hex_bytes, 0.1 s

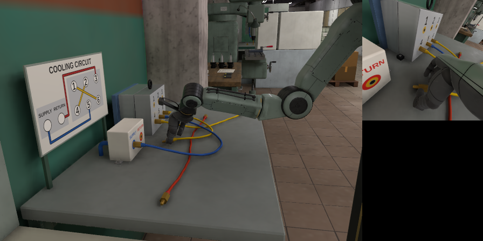R -64 429 1103, -35 94 0, -1 0 100, 27, tips 22 24 129, 22 88 130, 8 53 91, -14 48 80. Base. Camera 1277, -1 30 95, 100 3 0

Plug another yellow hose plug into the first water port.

81B7FF7C6800800800C358008008008008008008008007F3800800800800800800
